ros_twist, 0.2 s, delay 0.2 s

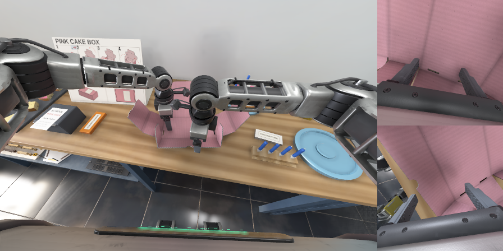R 373 -31 91, 12 -4 -99, 97 -19 12, 103. L 491 101 38, 3 -2 -100, -99 -10 -2, 88. Base. Head 2 52. Camera 115 3 479, 62 2 -79, 3 -100 0

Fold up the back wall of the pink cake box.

right_twist: {linear: {x: -0.010, y: 0.020, z: -0.058}, angular: {x: -0.01, y: -0.09, z: 0.47}}
right_gripper: {position: 0.103}
left_twist: {linear: {x: 0.000, y: -0.001, z: -0.072}, angular: {x: 0.00, y: 0.00, z: 0.00}}
left_gripper: {position: 0.090}
cmd_vel: {linear: {x: 0.000, y: 0.000}, angular: {z: 0.00}}
head: {pan: 0.00, tilt: 0.00}
